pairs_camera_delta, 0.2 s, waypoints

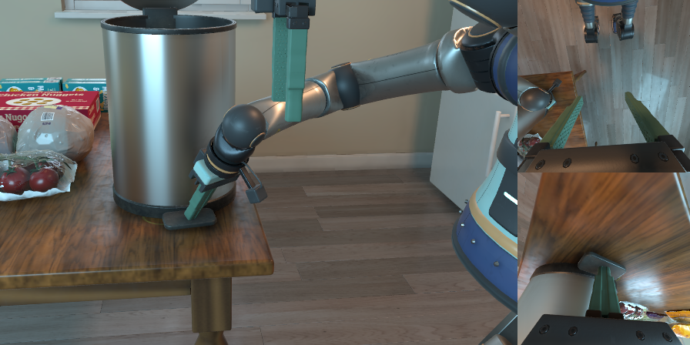R -119 71 1017, -42 62 66, -69 25 -68, 0. L 31 -83 651, -2 93 36, 14 36 -92, 80. Camera 462, 2 -93 -36

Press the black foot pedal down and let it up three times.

R: position x=+0 y=+5 z=+1 rotation rx=-0.7 ry=-0.1 rz=-0.8 grip=+1 | L: position x=-2 y=+0 z=+1 rotation rx=-0.1 ry=+0.1 rz=-0.1
